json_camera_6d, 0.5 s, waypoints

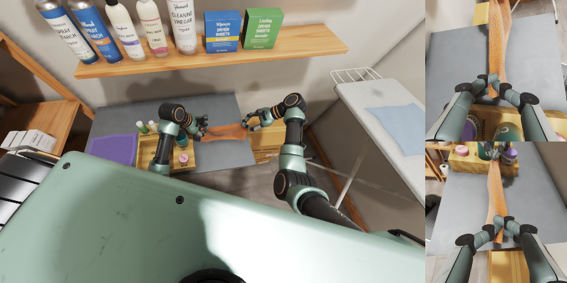R 165 -80 717, -67 27 69, -11 -96 27, 0, tips 0 1 144, 12 3 146, -12 18 145. L -40 -59 706, 44 17 88, 11 96 -24, 0, tips 0 2 144, 12 -5 148, -12 -18 144. Base. Camera 728, 0 -46 -89
{"right": {"position": [0.165, -0.080, 0.717], "rotation": [-0.731, -0.109, -0.674, -0.110, -0.955, 0.274], "gripper": 0.000, "thumb": [0.000, 0.001, 0.144], "index": [0.012, 0.003, 0.146], "middle": [-0.012, 0.018, 0.145]}, "left": {"position": [-0.040, -0.059, 0.706], "rotation": [0.893, -0.202, -0.402, 0.109, 0.964, -0.243], "gripper": 0.000, "thumb": [0.000, 0.002, 0.144], "index": [0.012, -0.005, 0.148], "middle": [-0.012, -0.018, 0.144]}, "base": [0.000, 0.000, 0.000]}

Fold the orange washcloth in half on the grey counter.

{"right": {"position": [0.159, -0.141, 0.738], "rotation": [-0.792, -0.068, -0.607, -0.113, -0.961, 0.254], "gripper": 0.000, "thumb": [0.000, 0.017, 0.133], "index": [0.012, -0.012, 0.138], "middle": [-0.012, 0.006, 0.141]}, "left": {"position": [-0.047, -0.118, 0.726], "rotation": [0.933, -0.183, -0.310, 0.113, 0.966, -0.232], "gripper": 0.000, "thumb": [0.000, -0.015, 0.133], "index": [0.012, 0.016, 0.137], "middle": [-0.012, -0.012, 0.142]}, "base": [0.000, 0.000, 0.000]}
